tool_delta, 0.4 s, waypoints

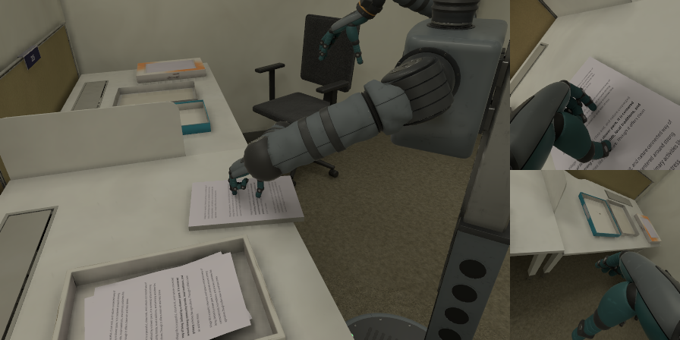R 242 291 1134, 0 100 0, -85 0 53, 96, tips 15 -12 123, 21 106 124, 4 106 125, -13 107 122, -28 104 102. L -46 592 889, -1 100 0, 97 1 -24, 35, tips 15 -12 124, 15 -80 125, 7 -44 74, -10 -40 66, -21 -39 60. Camera 1369, -2 51 86, 100 3 0

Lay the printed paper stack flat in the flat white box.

R500501500500500500500t500500500 L510523489503500501505t503505501i499499500m500500499r500500500l500500500
